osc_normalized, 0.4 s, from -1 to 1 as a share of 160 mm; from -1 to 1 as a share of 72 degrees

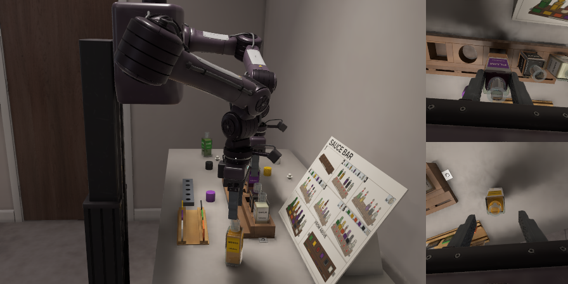R 268 -333 1025, 0 0 -100, -29 -96 0, 68. L 366 -38 1013, 0 0 -100, 0 -100 0, 39. Base. Camera 137 -1172 1432, 8 96 -27, 100 -8 3

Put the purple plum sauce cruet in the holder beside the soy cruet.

[0.000, 0.002, 0.001, 0.000, 0.000, 0.000, -0.23, 0.008, -0.011, -0.037, 0.003, 0.000, -0.004, 0.47, 0.000, 0.000, 0.000]
